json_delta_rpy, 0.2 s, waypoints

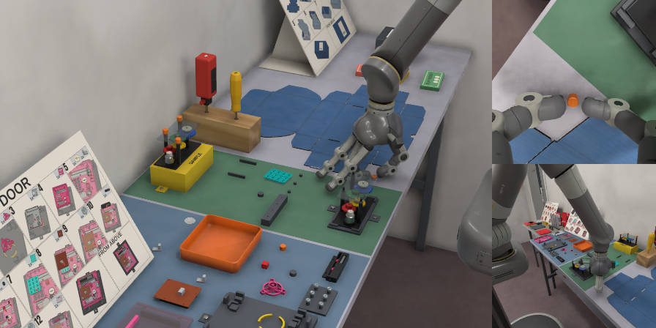R 446 -249 9, 0 0 -100, 72 70 0, 16, tips 0 -21 158, 30 122 159, 0 18 160, -30 122 159. Base. Camera -36 1360 1002, 39 -77 -50, -89 -46 1

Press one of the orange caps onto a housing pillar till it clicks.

{"arm": {"position": {"x": -0.1, "y": -0.1, "z": 0.1}, "rotation": {"roll": 0.2, "pitch": 0.1, "yaw": 0.2}, "grip": 0.04, "thumb": {"thumb_x": 0.0, "thumb_y": 4.9, "thumb_z": 0.0}, "index": {"index_x": 0.0, "index_y": 2.8, "index_z": -2.7}, "middle": {"middle_x": 0.0, "middle_y": -5.0, "middle_z": 0.0}, "ring": {"ring_x": 0.0, "ring_y": 2.8, "ring_z": -2.7}}, "base": {"forward": -0.7, "left": -0.1, "turn_left": 0.0}}
